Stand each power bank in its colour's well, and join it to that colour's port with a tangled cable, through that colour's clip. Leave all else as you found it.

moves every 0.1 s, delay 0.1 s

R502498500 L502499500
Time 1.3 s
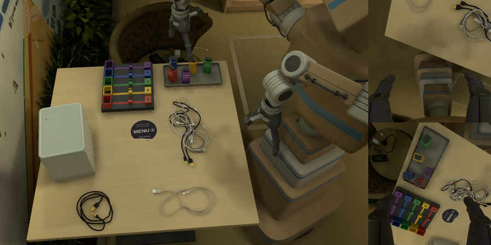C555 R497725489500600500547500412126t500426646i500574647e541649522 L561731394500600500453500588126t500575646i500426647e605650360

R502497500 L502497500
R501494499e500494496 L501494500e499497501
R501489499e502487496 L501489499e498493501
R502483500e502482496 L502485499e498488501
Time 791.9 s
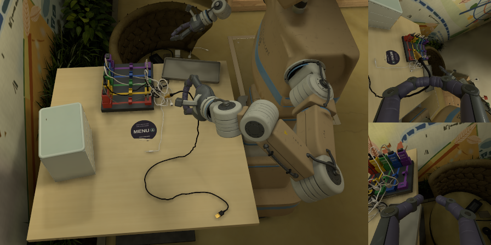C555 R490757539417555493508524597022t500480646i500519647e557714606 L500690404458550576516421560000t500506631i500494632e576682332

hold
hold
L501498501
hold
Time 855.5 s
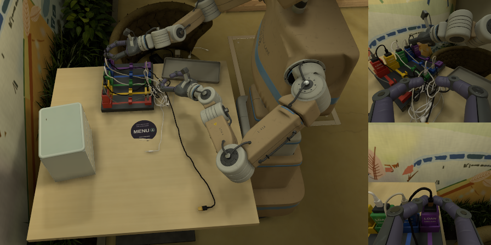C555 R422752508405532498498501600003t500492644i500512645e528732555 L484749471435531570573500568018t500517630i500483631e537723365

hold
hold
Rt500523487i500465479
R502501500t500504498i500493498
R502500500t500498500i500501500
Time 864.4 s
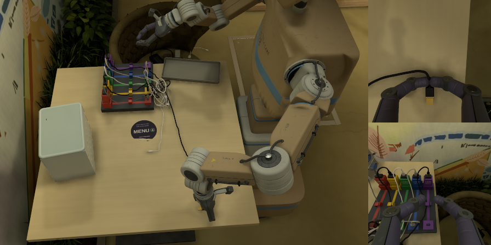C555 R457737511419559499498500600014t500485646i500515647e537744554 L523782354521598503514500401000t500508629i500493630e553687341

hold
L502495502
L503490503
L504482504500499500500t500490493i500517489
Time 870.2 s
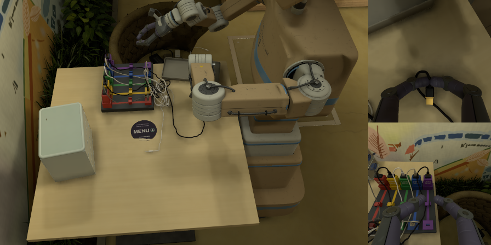C555 R457737511419559499498500600014t500485646i500515647e537745553 L521782465510597522590501456000t500508630i500493631e518694399

L502499499
L503499499500497500500t500492495i500512492e500499499
L504499498500494500500i500513492e500498498
L505499497500492500500i500514491
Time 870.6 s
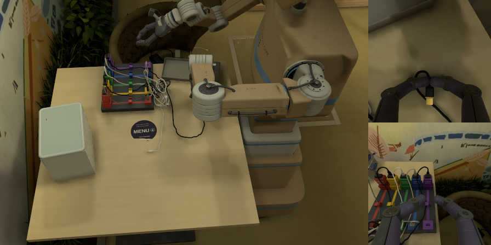C555 R457737511419559499498500600014t500485646i500515647e537745553 L521782465510597522591501458000t500508630i500493631e518694399

L505500497500490500500t500491494
L506500497499491499500i500515490
L504499497499493499500
L503499498500496500500t500493496i500511493
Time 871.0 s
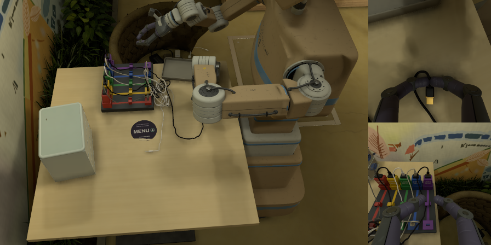C555 R457737511419559499498500600014t500485646i500515647e537745553 L523782463507597523596500470000t500508630i500493631e518694398

Lt500496498i500507496
Lt500497498i500506497
hold
hold
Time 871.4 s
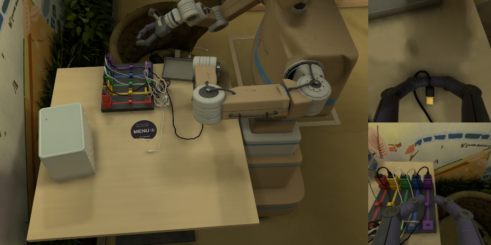C555 R457737511419559499498500600014t500485646i500515647e537745553 L523782463507597523596500473000t500508630i500493631e518695397

Lt500500499i500501498
Lt500507500i500493499
Lt500511501i500488500
Lt500511500i500488500
Lt500506500
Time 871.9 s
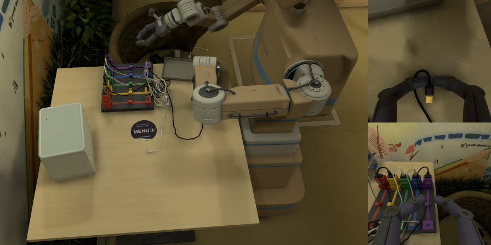C555 R457737511419559499498500600014t500485646i500515647e537745553 L523782463507597523596500473006t500512630i500490630e518695397

Li500496500
hold
hold
hold
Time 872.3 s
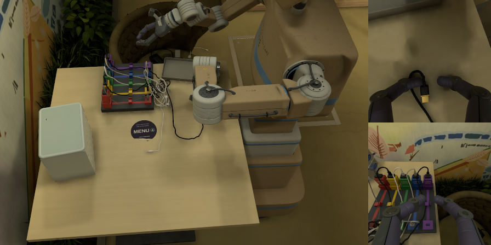C555 R457737511419559499498500600014t500485646i500515647e537745553 L523782463507597523596500473024t500521630i500480630e518695397

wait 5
L501498500
L501497500
L501494500
L501491499
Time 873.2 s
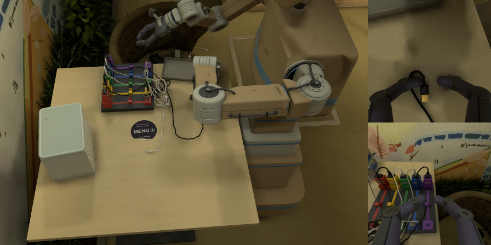C555 R457737511419559499498500600014t500485646i500515647e537745553 L523782463507597523596500473024t500521630i500480630e518695397

L501485498500502500500
L501480496500505500500
L501476494500507500500
L502475493500508499500
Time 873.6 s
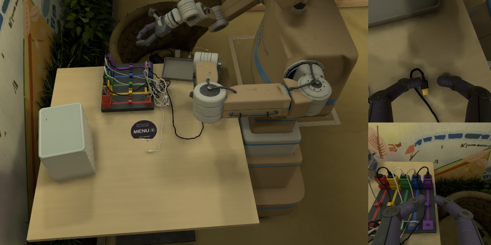C555 R457737511419559499498500600014t500485646i500515647e537745553 L523776462507597523595500469024t500521630i500480630e518691396

L501479493500507499500
L501486495500505500500
L501492498500503500500
hold
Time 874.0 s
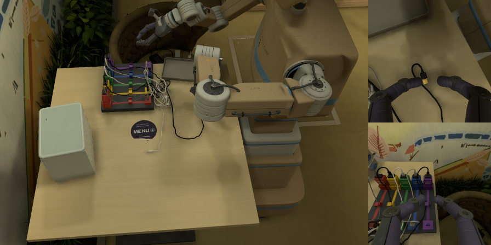C555 R457737511419559499498500600014t500485646i500515647e537745553 L523768460510597522592499461024t500521630i500480630e519685393

hold
hold
hold
hold
